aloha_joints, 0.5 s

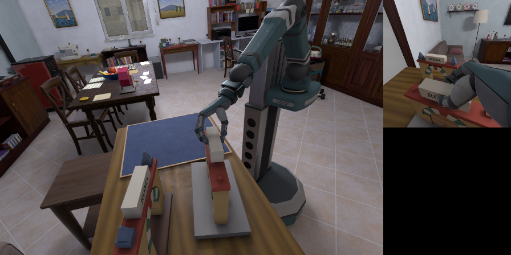R joints 88 30 92 3 56, 117 -710 252, 51 -44 -74, -64 -77 2, 30, tips 15 24 124, 20 69 125, 4 70 125. Torso joints 636. Base. Camera 436 -1045 589, -66 53 -53, 66 74 -9
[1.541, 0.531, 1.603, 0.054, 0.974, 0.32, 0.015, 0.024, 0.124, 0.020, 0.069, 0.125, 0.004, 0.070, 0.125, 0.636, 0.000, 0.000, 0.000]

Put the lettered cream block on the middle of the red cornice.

[1.542, 0.541, 1.610, 0.038, 0.974, 0.17, 0.017, 0.045, 0.118, 0.021, 0.056, 0.121, 0.004, 0.062, 0.123, 0.636, 0.000, 0.000, 0.000]
